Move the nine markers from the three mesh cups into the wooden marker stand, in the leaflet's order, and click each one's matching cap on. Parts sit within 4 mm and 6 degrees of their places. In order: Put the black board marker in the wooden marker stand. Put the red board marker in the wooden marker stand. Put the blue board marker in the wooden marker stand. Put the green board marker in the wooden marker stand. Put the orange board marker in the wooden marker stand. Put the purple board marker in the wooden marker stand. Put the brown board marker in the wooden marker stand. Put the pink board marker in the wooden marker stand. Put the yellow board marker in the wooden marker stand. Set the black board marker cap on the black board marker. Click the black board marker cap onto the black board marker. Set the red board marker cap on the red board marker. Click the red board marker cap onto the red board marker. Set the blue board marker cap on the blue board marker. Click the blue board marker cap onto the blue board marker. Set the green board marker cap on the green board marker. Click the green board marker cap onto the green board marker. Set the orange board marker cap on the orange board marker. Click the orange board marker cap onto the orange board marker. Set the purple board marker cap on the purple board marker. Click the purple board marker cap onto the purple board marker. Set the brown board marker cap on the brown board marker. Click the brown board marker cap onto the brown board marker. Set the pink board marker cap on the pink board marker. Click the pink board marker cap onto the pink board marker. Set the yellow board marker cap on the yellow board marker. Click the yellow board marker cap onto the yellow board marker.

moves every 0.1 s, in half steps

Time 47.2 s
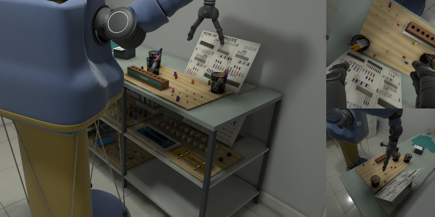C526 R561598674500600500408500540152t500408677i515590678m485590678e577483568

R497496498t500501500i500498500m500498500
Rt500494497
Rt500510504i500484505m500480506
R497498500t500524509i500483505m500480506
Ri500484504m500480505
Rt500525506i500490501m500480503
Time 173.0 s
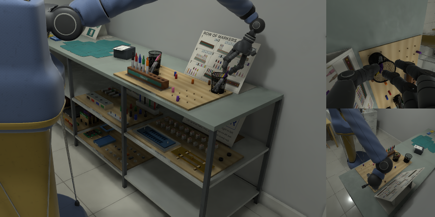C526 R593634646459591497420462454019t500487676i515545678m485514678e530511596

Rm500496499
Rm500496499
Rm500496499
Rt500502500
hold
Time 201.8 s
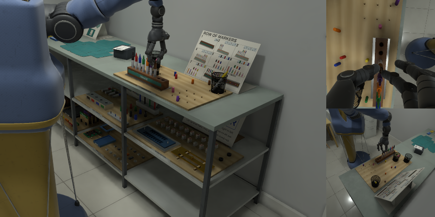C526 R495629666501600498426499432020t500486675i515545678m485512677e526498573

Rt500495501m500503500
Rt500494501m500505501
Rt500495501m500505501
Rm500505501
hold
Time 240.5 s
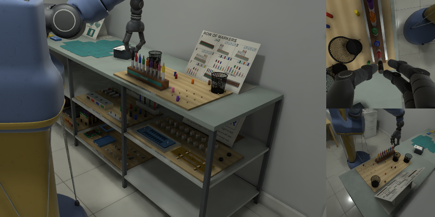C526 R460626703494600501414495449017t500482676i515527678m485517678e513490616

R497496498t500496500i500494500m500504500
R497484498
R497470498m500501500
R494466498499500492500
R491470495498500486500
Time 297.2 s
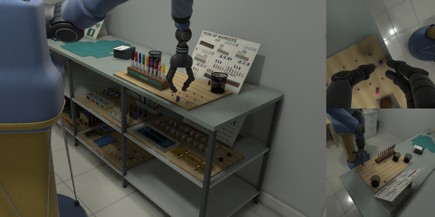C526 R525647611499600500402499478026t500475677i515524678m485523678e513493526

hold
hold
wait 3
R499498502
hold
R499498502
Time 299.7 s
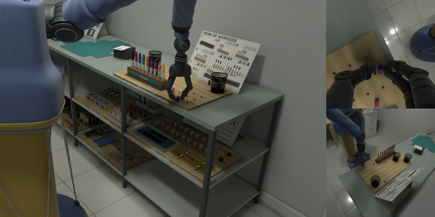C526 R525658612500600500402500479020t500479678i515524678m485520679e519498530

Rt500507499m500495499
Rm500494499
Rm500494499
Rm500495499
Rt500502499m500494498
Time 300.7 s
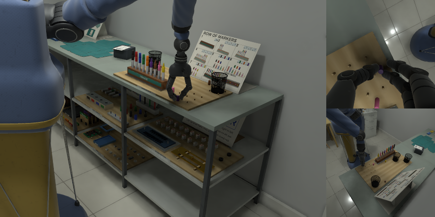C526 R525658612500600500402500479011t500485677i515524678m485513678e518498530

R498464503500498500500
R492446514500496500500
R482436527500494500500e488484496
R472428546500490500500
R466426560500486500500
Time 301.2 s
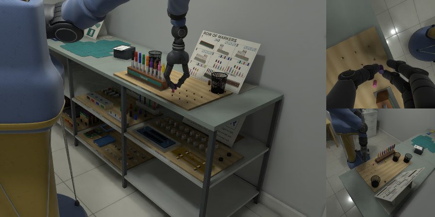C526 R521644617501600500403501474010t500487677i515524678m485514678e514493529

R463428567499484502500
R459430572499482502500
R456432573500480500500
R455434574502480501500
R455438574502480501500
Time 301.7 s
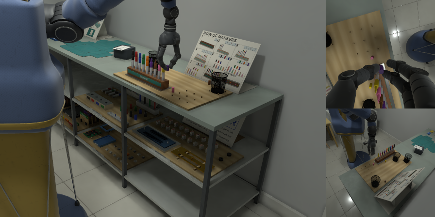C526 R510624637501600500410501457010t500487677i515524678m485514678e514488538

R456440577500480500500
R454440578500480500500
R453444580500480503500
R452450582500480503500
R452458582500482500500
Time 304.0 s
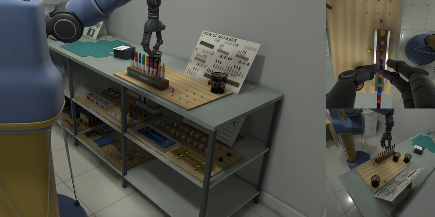C526 R489618673500600500426500433010t500487677i515524678m485514678e522491576

R500504497498500506500
R500508497497500508500
R500510497497500508500
R498512499
R498516499
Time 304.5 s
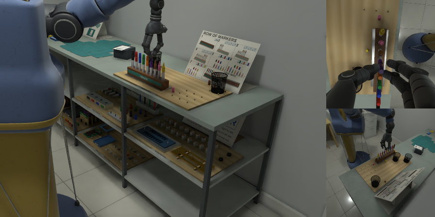C526 R489622673495600498426495433010t500487677i515524678m485514678e524494577

R497520498
R497522498
R500514497
hold
hold
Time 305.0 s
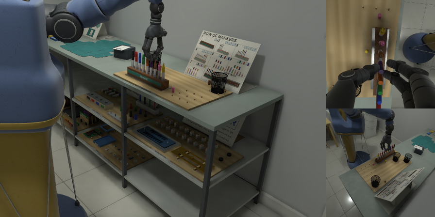C526 R489626672495600498426495433010t500487677i515524678m485514678e525497578

hold
hold
Rt500499500m500496499
Rt500499500m500499500
Ri500501500m500501500
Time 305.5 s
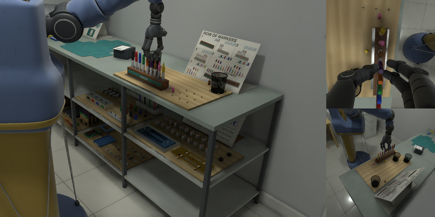C526 R489626672495600498426495433012t500485677i515524678m485515678e525497578

Rt500499500i500503500m500502500
Rt500498500i500504500m500503500
Rt500497500m500504500
Ri500501500
Rt500495500i500497500m500503500
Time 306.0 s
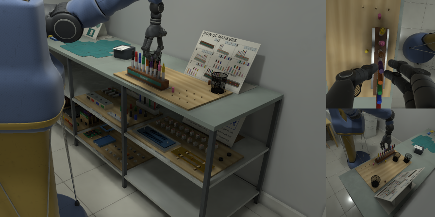C526 R489626672495600498426495433019t500482677i515527678m485519678e525497578

Ri500495500
Ri500494500
R497494498
R497484498
R497472498
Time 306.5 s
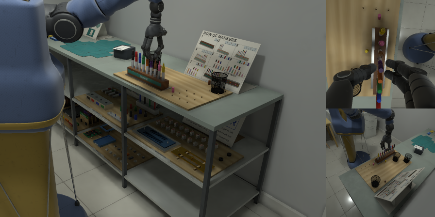C526 R489624672495600498426495433020t500478677i515521678m485520678e525496577

R494468495502500494500
R492472491504500488500
R493484492
R495492496
hold
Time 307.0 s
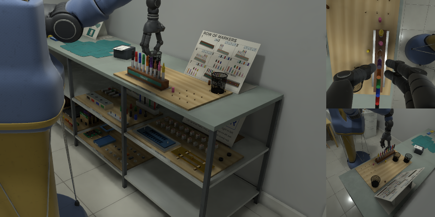C526 R488620671500600500426500433020t500478677i515521678m485520678e523492576

hold
Rt500506499i500496500m500494499
hold
Rt500506500i500496501m500494500
Rt500505500i500496500m500495500
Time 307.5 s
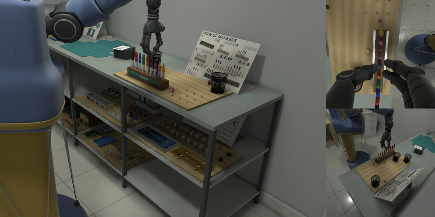C526 R488620671500600500426500433009t500484677i515517678m485515678e523492576

Rt500505500i500495500m500496500
Rt500505500i500494500m500495500
Rt500505500i500495500m500495500
Rt500504500i500495500m500495500
R498500499t500501500i500498500m500499500
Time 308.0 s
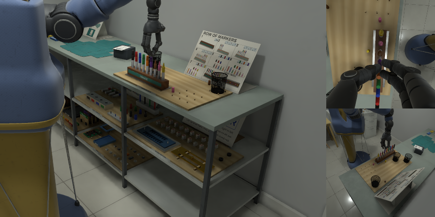C526 R488620671500600500426500433000t500491677i515510678m485508678e523492576

R498504499t500506497i500495498m500495498
R498510499t500515493i500489495m500489495
R497514498t500522488i500482492m500483492
R497516498i500485493m500484492e505508506
R497516498
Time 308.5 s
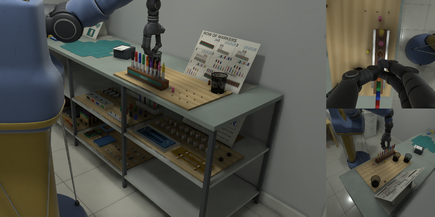C526 R488622672500600500426500433000t500497674i515505676m485505676e523493577

R497520498t500519489i500485492m500484492
R498520499
R500520497
hold
hold
hold
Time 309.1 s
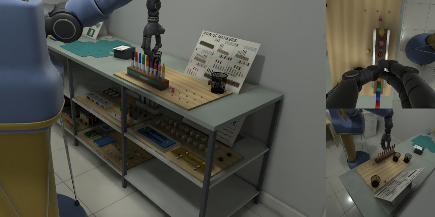C526 R488623672500600501426500433000t500497673i515505676m485505676e523494577

R498500496t500515491i500488494m500487494
R500480497t500501498i500500498m500499499
R514466498498502499500t500484502i500513501m500513501
R532460497501506498500t500480503i500517502m500517502
R561474497500510500500t500481504i500516503m500517503
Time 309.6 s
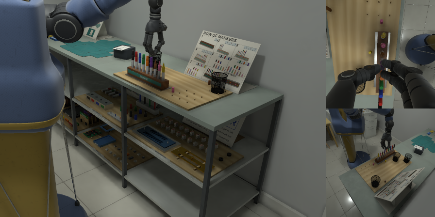C526 R492618672500600500425500434007t500485675i515514677m485514677e522491574

R584492497500514500500t500490502
R598506500500518500500
R603514501501520498500m500501500
R601520500500520497500
R600522499500522497500
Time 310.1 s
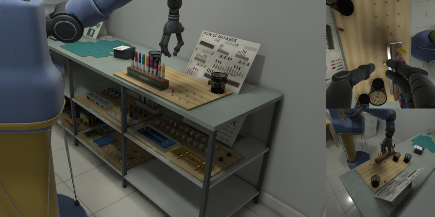C526 R518620673499600500415499447025t500475677i515523678m485523678e523493570

R600524499500524497500
R600524499501524498500
R600526499501524498500
R598530500500526497500
R597534499500524497500
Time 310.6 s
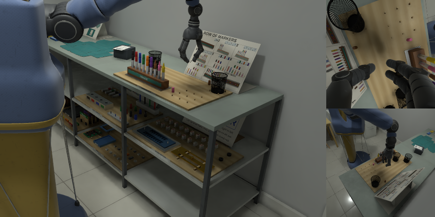C526 R545628674498600500406498467025t500475677i515523678m485523678e527499573

R597536499501522496500
R592542498501522496500
R587548499500520497500
R574554499500516497500
R556554500502512497500
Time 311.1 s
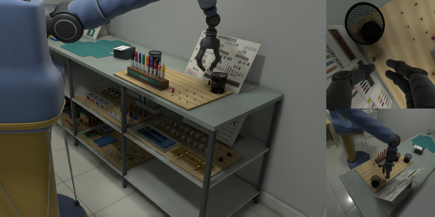C526 R567639674499600499401499484025t500475677i515523678m485523678e532510579

R531544499502508497500
R512532497
R501514498500502497500
R498502499
hold
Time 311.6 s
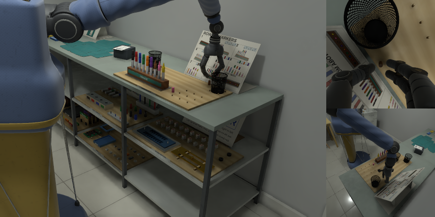C526 R573648674500600500401500489025t500475677i515523678m485523678e534515581

R498498499
hold
hold
R498512499
R496526499
R497534498
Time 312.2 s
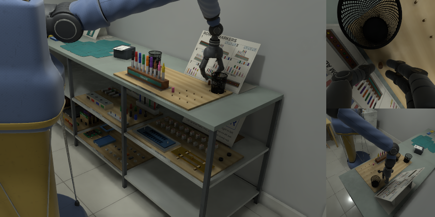C526 R573652675500600500401500489025t500475677i515523678m485523678e534517582

R498530499
R500524497
R497518498
R497510498
hold
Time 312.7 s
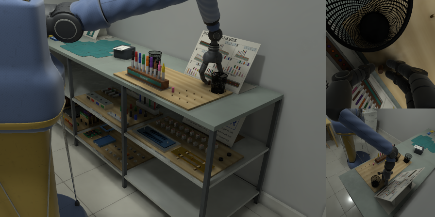C526 R573658675500600500401500489025t500475677i515523678m485523678e535521583

hold
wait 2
Rt500505501m500497501
hold
Rt500505500m500496500
Rt500507499m500495499
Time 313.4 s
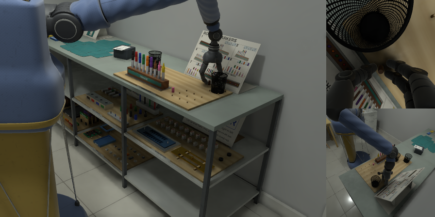C526 R573658675500600500401500489020t500480678i515523678m485521679e535521583

Rt500506499m500494499
Rm500495499
Rm500495499
Rt500502500m500495499
Rt500503499m500495499
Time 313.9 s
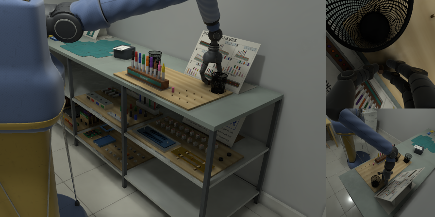C526 R573658675500600500401500489011t500485677i515523678m485515678e535521583

Rt500504499m500495499
Rt500504498m500495499
Rt500505498m500494499
R498494499t500505497m500493498
R497478498
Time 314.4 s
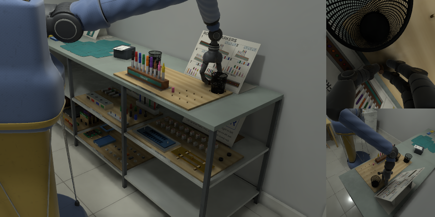C526 R573658675500600500401500489010t500486676i515523678m485514679e535521583

R492462497500498500500
R472446496500494500500
R449440494500490500500
R426434491500484500500
R412436490500480500500
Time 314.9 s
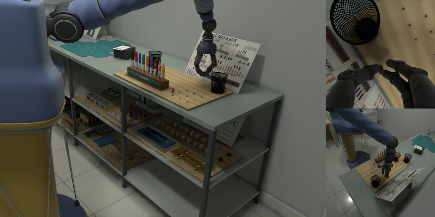C526 R561644673501600500402501480010t500487676i515523678m485514679e532511578

R405440489500478500500
R403444491500476503500
R403446491500476503500e479460484
R402448490499474502500
R399448490499472502500
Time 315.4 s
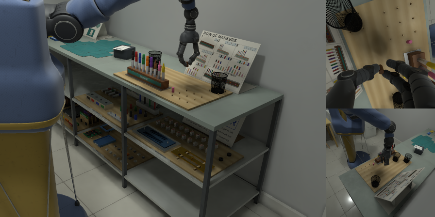C526 R539631671501600501408502461010t500487676i515523678m485514679e525497571

R397450489500472503500
R396452490500474503500
R396454490498476503500
R396456490498478503500
R398462492499478502500
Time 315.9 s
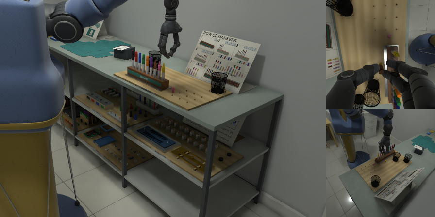C526 R509618668501600500421501439010t500487676i515523678m485514679e520489567

R408472492500482503500
R421486492500488503500
R446504494500492503500
R472516496
R488512499
